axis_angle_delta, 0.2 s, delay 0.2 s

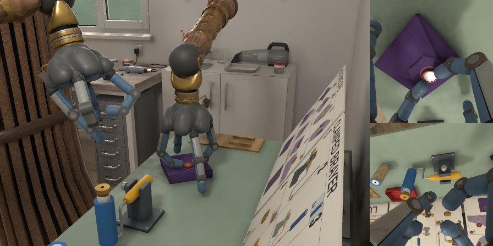R 525 -316 203, 34 -6 -94, 72 66 21, 15, tips 0 0 179, 34 0 133, 0 34 132, -34 0 132. L 585 -59 30, 0 0 -100, 71 70 0, 22, tips 0 20 163, 116 0 177, 1 -22 163, -116 0 177. Base. Camera 1005 -828 475, -46 82 -35, 88 48 -2

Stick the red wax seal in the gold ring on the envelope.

right position: 0.1 0.0 0.0; gripper: 1.5; thumb: 0.0 0.0 0.0; index: 0.0 0.0 0.0; middle: 0.0 0.0 0.0; ring: 0.0 0.0 0.0
left position: 0.0 0.0 0.0; rotation: -0.71 0.23 -0.67 0.1; gripper: 0.7; thumb: 0.0 -0.5 -0.3; index: 0.0 0.0 0.0; middle: 0.0 0.7 -0.4; ring: -0.1 0.0 -0.1
base: 0.0 0.0 0.0
